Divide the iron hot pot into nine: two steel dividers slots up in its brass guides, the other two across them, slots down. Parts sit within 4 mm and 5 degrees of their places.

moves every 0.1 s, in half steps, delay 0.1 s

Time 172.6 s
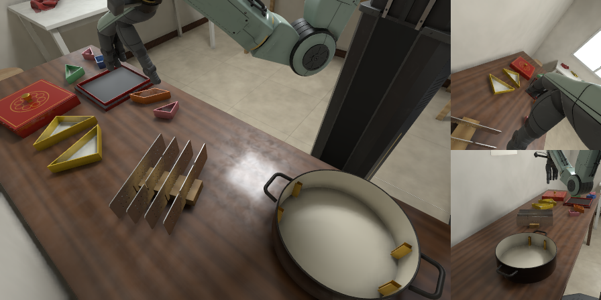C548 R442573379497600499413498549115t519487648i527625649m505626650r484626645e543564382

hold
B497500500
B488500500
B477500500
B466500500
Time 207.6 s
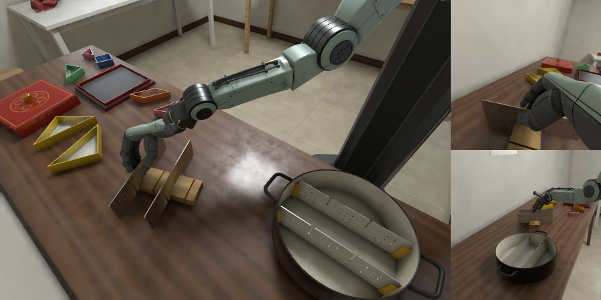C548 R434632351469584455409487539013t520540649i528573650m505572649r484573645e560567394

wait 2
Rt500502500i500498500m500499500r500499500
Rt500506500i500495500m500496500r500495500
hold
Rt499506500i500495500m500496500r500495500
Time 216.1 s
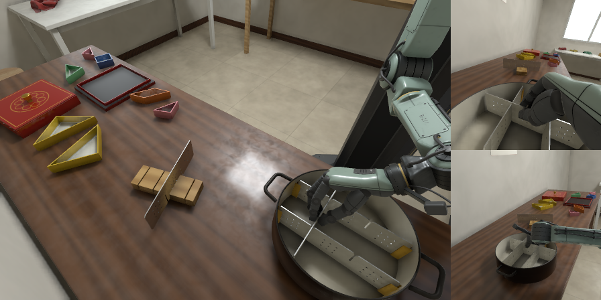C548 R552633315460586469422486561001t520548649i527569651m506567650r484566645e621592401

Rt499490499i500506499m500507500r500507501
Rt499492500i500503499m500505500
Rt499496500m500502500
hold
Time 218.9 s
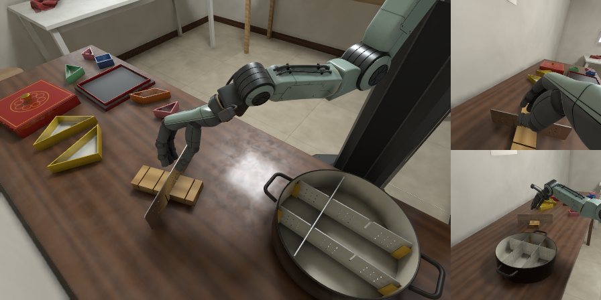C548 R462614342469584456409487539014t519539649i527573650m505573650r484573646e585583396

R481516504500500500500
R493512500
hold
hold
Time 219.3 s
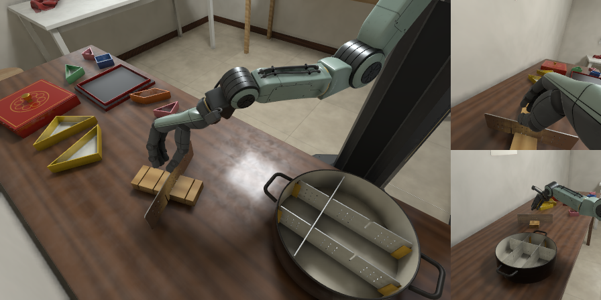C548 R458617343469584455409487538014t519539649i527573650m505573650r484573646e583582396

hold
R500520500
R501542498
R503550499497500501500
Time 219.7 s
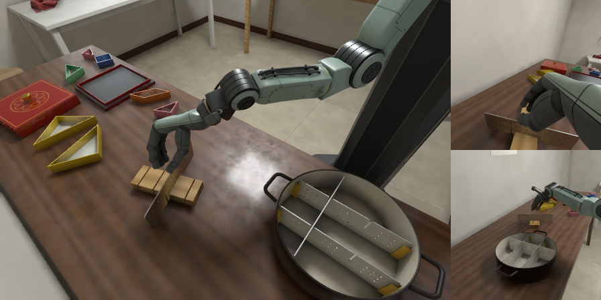C548 R458619343469584455409487539014t519539649i527573650m505573650r484573646e583582396

R500546500
R500542500500500500500
R500534500
R500520500
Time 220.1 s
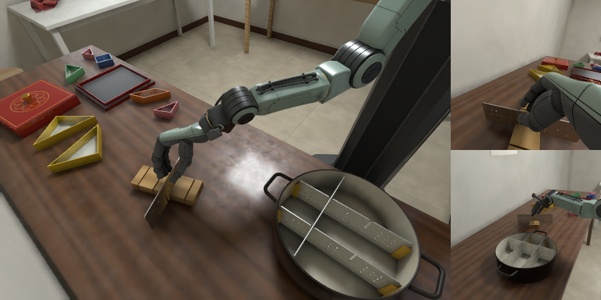C548 R458631343469584455409487539014t519539649i527573650m505573650r484573646e583582396

hold
hold
hold
Rt500502500i500498500m500499500r500498500
Rt500505500i500495500m500495500r500495500
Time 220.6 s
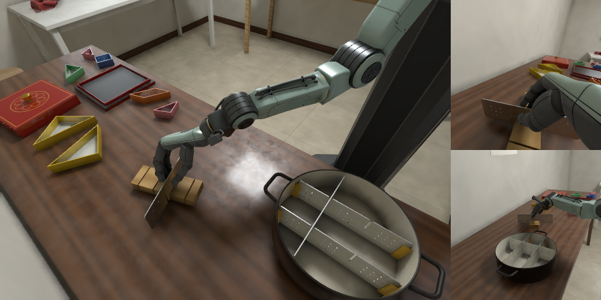C548 R458632343469584455409487539014t519540649i527573650m505573650r484573646e583582396

Rt500505500i500495500r500495500
Rt500505500i500494500m500495500r500494500
Rt500505500i500494500m500495500r500494500
Rt500504500i500494500m500495500
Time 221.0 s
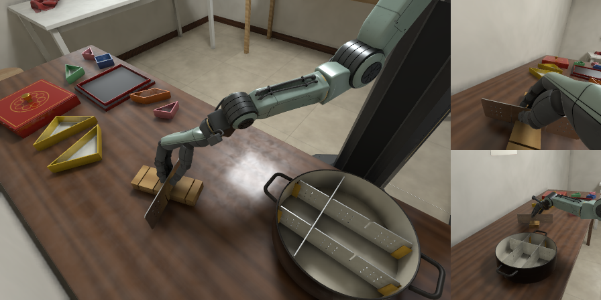C548 R458632343469584455409487539003t519545649i527568650m506567650r484567646e583582396

Rt500502499i500498499m500500499r500498499
Rt501509497i499496498m500499499r501497499
R502498501t502516494i499493496m500498498
R502482501t502517493i499491496m500496498r501497499
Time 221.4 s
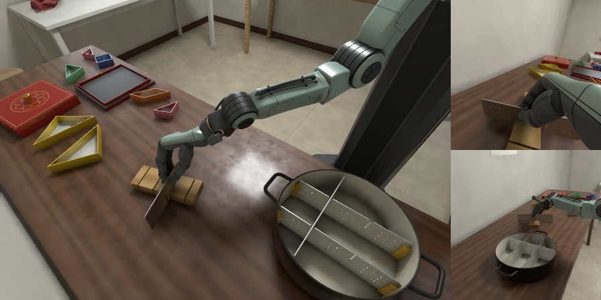C548 R458632343469584455409487539000t519547649i527564650m505565649r484565646e583582396

R500462500t502517494i500490496m500495498r500496498
R498440499t502516494r500495498
R500426500r500496498
R502420501
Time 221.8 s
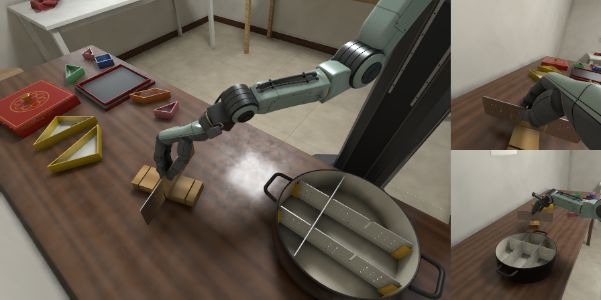C548 R458625343469584455409487539000t519548648i527564650m505564649r484563646e583583396

R500420500
R498434499
R500452500
R502476501
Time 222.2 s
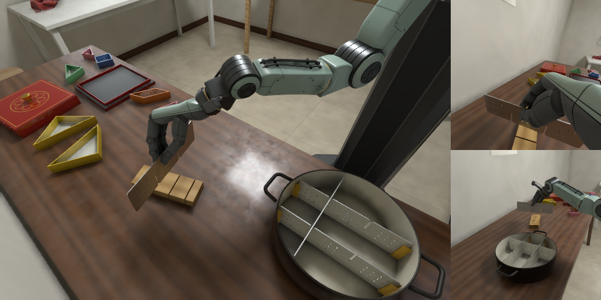C548 R458608343469584455409487539000t520548648i528564650m505564649r484562645e582582396

Rr500499500
R500498500
hold
Rt502516494
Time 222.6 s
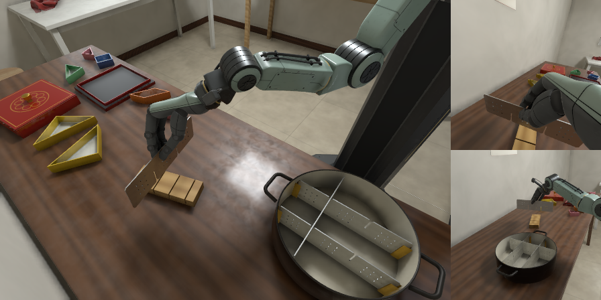C548 R458606343469584455409487539000t520548648i528564650m505564649r483563645e582582396

Ri499492497
hold
Rt503516494
hold
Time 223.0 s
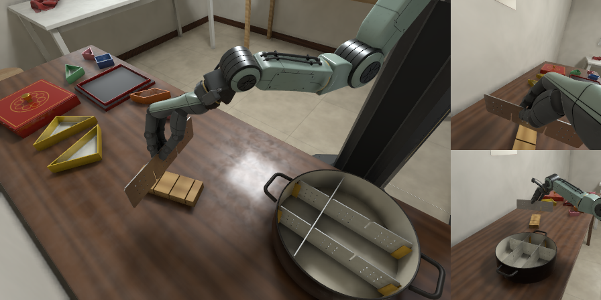C548 R458606343469584455409487539000t520548648i527565650m505564649r483563645e582582396

hold
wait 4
R537496486500502500500
R575496471501504498500
R593498464503506499500
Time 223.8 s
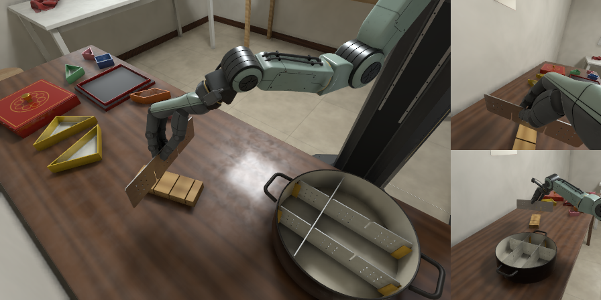C548 R463606341469584455409487540000t520548648i527565650m505564649r483562645e587584396

R594496462503508499500
R598498460501506498500
R600498461501506498500
R603498461501506498500i500493497
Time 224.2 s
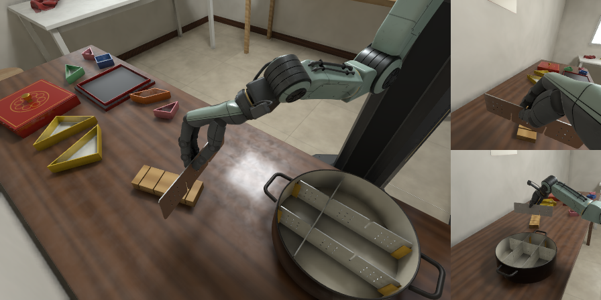C548 R484605333467584458411487544000t520548648i527565650m505564649r483562645e600588396

R603498461501506498500
R602498458502506497500t502516494
R601498460502506497500
R601498460501506498500
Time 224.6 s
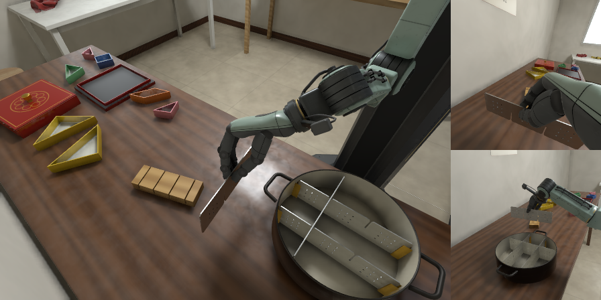C548 R507605324465585460414487549000t520548648i528565650m505564649r483562645e609590397

R601498460501506498500
R603498461502506497500
R603498461502506497500
R601498460501506498500
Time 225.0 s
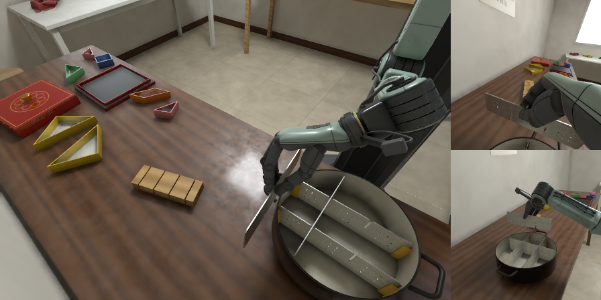C548 R529605316463585463416487553000t520548648i528565650m505564649r483562645e615591396

R601498460501506498500
R601498460502506497500
R601502460502506497500
R594508462502506497500
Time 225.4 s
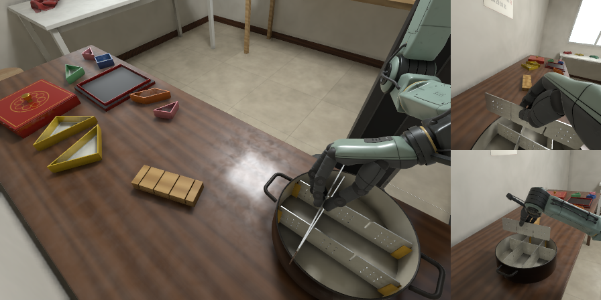C548 R551605307462586466419487558000t520548648i528565650m505564649r483562645e619590391

R585512466502506497500
R568516474
R549520481499502497500
R530518490499502497500
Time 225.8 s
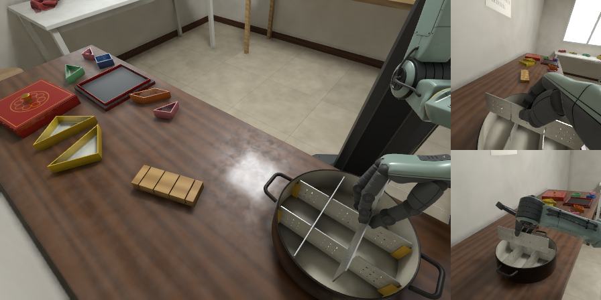C548 R567608301461586468421487560000t520548648i528565650m505564649r483562645e622589386

R515510495501502498500
hold
hold
hold
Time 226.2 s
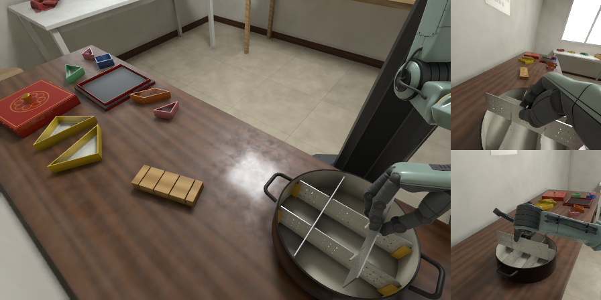C548 R570611300461587469422487561000t520549648i528565650m505564649r483562645e623588385

hold
R499506502501498498500
R497512501501496498500
R497518501
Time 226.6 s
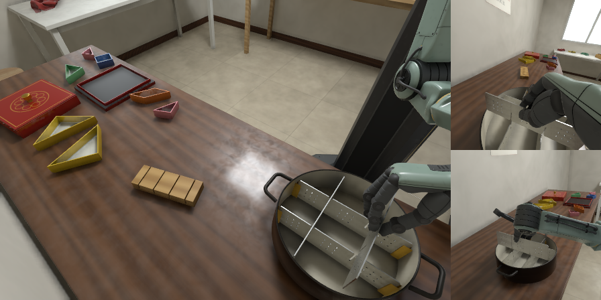C548 R570612300462587468421488560000t520549648i528565650m505564649r483562645e622589386

R500524500503498499500
R502530501
R500534500
R500536500
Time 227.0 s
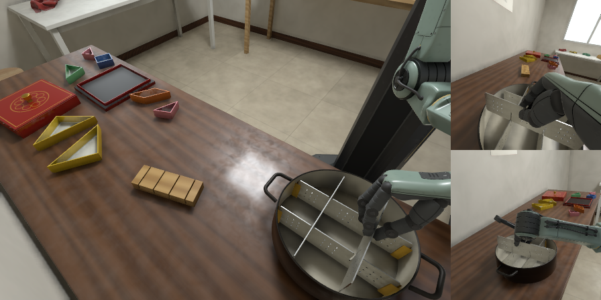C548 R570619299463588469421487559000t520549648i528565650m505564649r483562645e622589387

R502536501
R502538501
R502538501
R500534500
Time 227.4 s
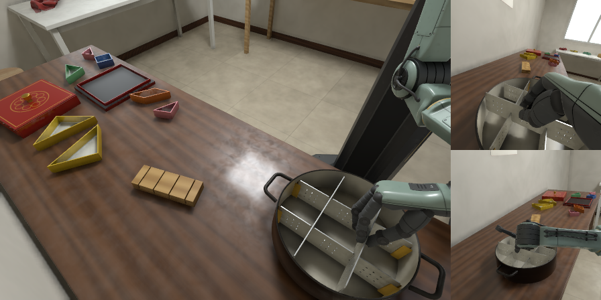C548 R570627300463588469421487560000t520549648i528565650m505564649r483562645e623589388

R500532500
R500524500
R502514501
R502504501
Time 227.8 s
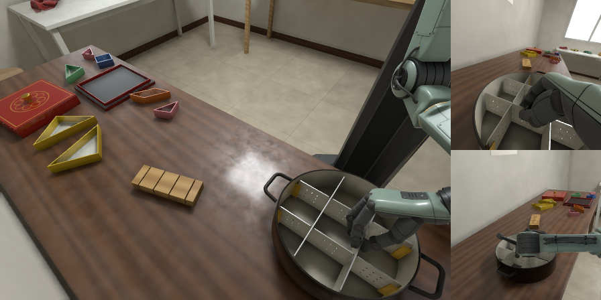C548 R570633299463587469421487560000t520549648i528565650m505564649r483562645e623589388

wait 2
Rt502512496i500494498m500497499
Rt501504499i500498500m500499500
Rt500499500i500501500m500501500r500501500
R498494499
R498470499t500499500m500501500r500502500
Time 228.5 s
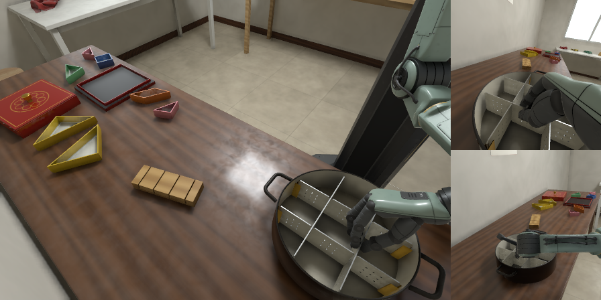C548 R570633300463588469421487559000t521547648i528567650m505565650r483563645e623589388

R500442500i500501500m500501500
R502426501t500498500i500503500m500503500r500503500
R500422500t500493500i500507500m500508500r500508500
R498422499t499489500i500510500m500511500r500513500
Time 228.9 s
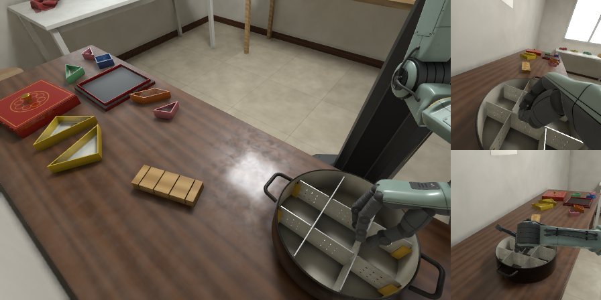C548 R570622300463588469420488559002t520546648i528568650m505566649r483565645e623589387

R497426501t499488500i499511500m500512500r500513500
R499440502t499488500i499511500m500511500r500511500
R500454500t500488500i500511500m500511500r500512500
R501470498t500488500i500511500m500511500r500512500
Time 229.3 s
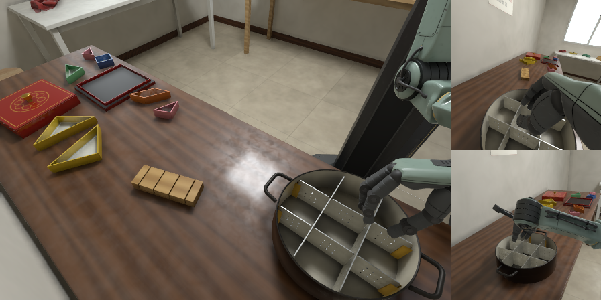C548 R570605300463588469420488559032t519531648i527583650m505582649r483581645e622588383

R500484500t500488500i500511500m500511500r500512500
Rt500489500i500511500m500511500r500511500
Rt500490500i500509500m500510500r500510500
hold
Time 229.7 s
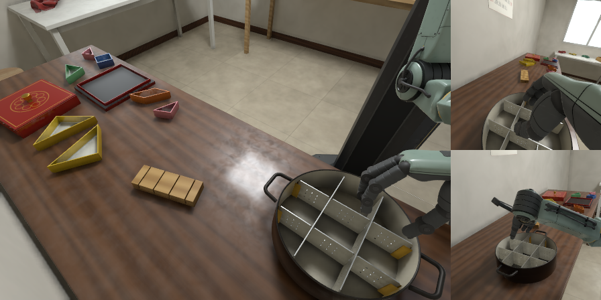C548 R570602300463588469421487559061t519516648i527597650m505597649r483597645e622588383

hold
hold
hold
hold
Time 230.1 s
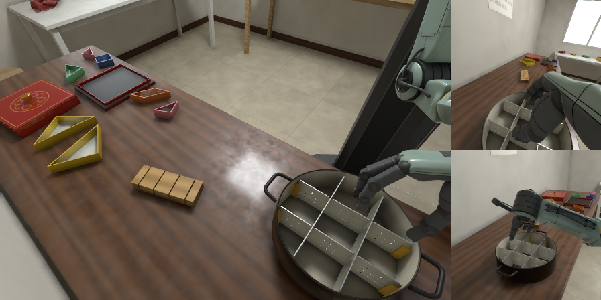C548 R570602300463588469421487559070t519512648i527600650m505601649r483601645e622588383

hold
hold
hold
hold
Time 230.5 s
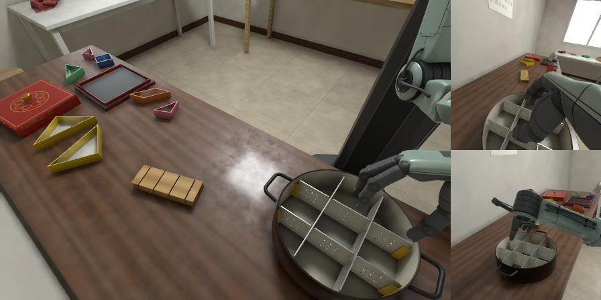C548 R570602300463588469421487559070t519512648i527600650m505601649r483601645e622588383

hold
hold
hold
hold
